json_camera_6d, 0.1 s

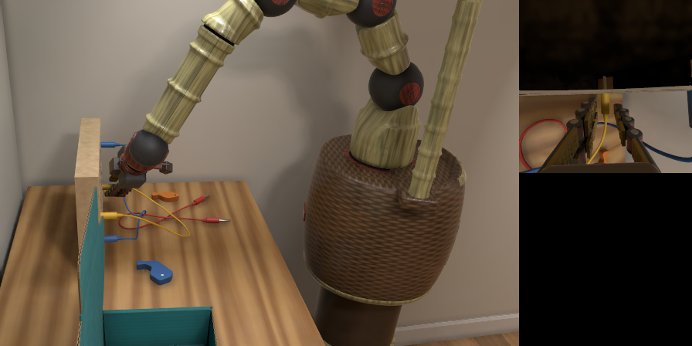R -371 31 1343, -49 31 82, -11 -95 29, 28. Camera 734, 10 -89 -44
{"arm": {"position": [-0.371, 0.031, 1.343], "rotation": [-0.866, -0.048, -0.497, -0.113, -0.951, 0.288], "gripper": 0.028}}

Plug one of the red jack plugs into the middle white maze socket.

{"arm": {"position": [-0.357, 0.025, 1.330], "rotation": [-0.866, -0.048, -0.498, -0.113, -0.951, 0.288], "gripper": 0.028}}
